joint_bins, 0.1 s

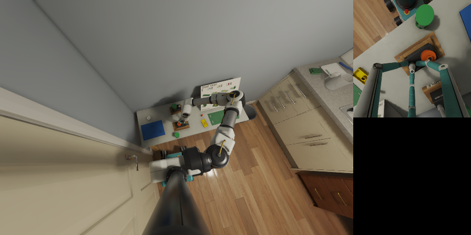R joints 87 43 -124 106 -104 57 -143, 395 -162 71, -1 0 -100, 85 52 0, 25, tips 0 -19 200, 16 10 200, -16 9 200. Torso joints 492. Camera 32 -19 1211, 35 -6 -93, -19 -98 0

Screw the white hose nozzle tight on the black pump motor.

128 128 128 128 128 128 128 26 128 130 128 126 126 128 130 127 128 128
